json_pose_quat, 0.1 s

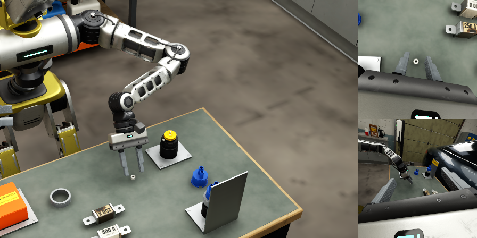R 403 -189 304, 33 94 -7, 87 -27 42, 110. L 508 134 39, 59 -10 -80, -17 -99 0, 38. Base. Camera 1586 -510 1349, -61 45 -66, 53 84 8
{"right": {"position": [0.403, -0.189, 0.304], "rotation": [0.267, -0.490, -0.543, -0.628], "gripper": 0.110}, "left": {"position": [0.508, 0.134, 0.039], "rotation": [0.026, 0.945, -0.081, 0.314], "gripper": 0.038}, "base": [0.000, 0.000, 0.000]}

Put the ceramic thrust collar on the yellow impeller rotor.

{"left": {"position": [0.507, 0.134, 0.024], "rotation": [0.027, 0.945, -0.083, 0.314]}}
